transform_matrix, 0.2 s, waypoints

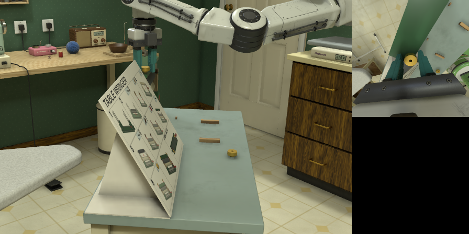R 854 314 226, 0 0 -100, -42 -91 0, 37. Base. Camera 76 1376 517, 50 -80 -32, -84 -53 2
matrix: 0.907 -0.422 0.002 0.854 -0.422 -0.907 -0.002 0.314 0.003 0.001 -1.000 0.226; gripper: 0.037
base: 0.000 0.000 0.000

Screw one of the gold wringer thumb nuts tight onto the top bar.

matrix: 0.905 -0.425 0.003 0.854 -0.425 -0.905 -0.003 0.314 0.003 0.001 -1.000 0.226; gripper: 0.000
base: 0.000 0.000 -0.001
